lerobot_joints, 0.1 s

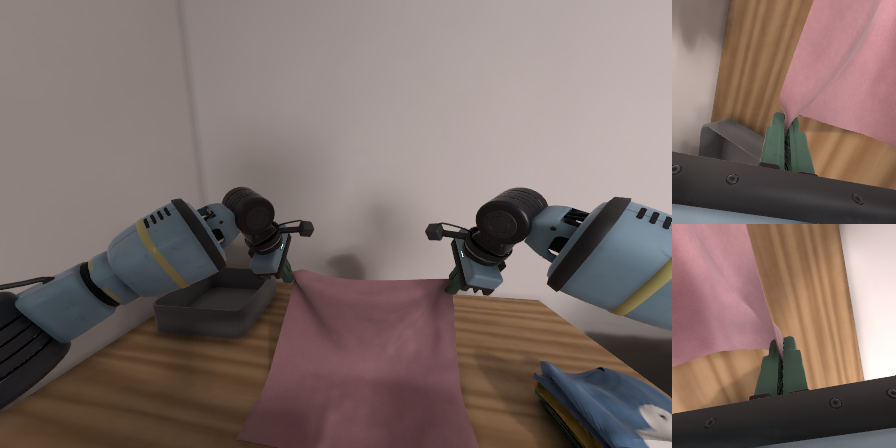R joints 137 29 -80 73 78 -79 -44, 724 -171 977, 53 14 -84, 85 -7 52, 2. L joints 133 30 -71 72 73 -83 -48, 729 195 976, 53 -12 -84, -85 -6 -53, 3. Torso joints 255. Base. Head 8 12. Camera 252 13 1209, 97 14 -21, 14 -99 0
{"right_j1.pos": 137.4, "right_j2.pos": 28.8, "right_j3.pos": -79.7, "right_j4.pos": 72.7, "right_j5.pos": 78.3, "right_j6.pos": -79.1, "right_j7.pos": -43.5, "right_grip.pos": 2, "left_j1.pos": 132.6, "left_j2.pos": 29.7, "left_j3.pos": -71.4, "left_j4.pos": 72.1, "left_j5.pos": 72.6, "left_j6.pos": -83.3, "left_j7.pos": -47.8, "left_grip.pos": 2, "t1.pos": 254.8, "forward.pos": 0.0, "left.pos": 0.0, "turn_left.pos": 0.0, "pan.pos": 8.0, "tilt.pos": 12.0}

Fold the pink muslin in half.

{"right_j1.pos": 135.6, "right_j2.pos": 27.4, "right_j3.pos": -79.9, "right_j4.pos": 69.5, "right_j5.pos": 77.2, "right_j6.pos": -77.0, "right_j7.pos": -45.2, "right_grip.pos": 0, "left_j1.pos": 131.0, "left_j2.pos": 28.4, "left_j3.pos": -71.7, "left_j4.pos": 69.1, "left_j5.pos": 71.4, "left_j6.pos": -81.0, "left_j7.pos": -49.5, "left_grip.pos": 0, "t1.pos": 254.9, "forward.pos": 0.0, "left.pos": 0.0, "turn_left.pos": 0.0, "pan.pos": 8.0, "tilt.pos": 12.0}
